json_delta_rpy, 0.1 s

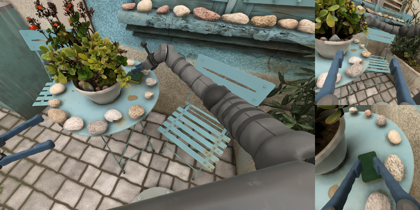R 798 -35 890, 49 59 -64, 77 -63 0, 30. L 385 310 1005, 49 -86 -14, -86 -51 8, 124. Camera 93 -16 1420, 60 -13 -79, -21 -98 0

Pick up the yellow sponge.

{"right": {"position": {"x": 1.5, "y": 1.9, "z": -5.8}, "rotation": {"roll": -0.4, "pitch": 0.6, "yaw": -0.5}}}
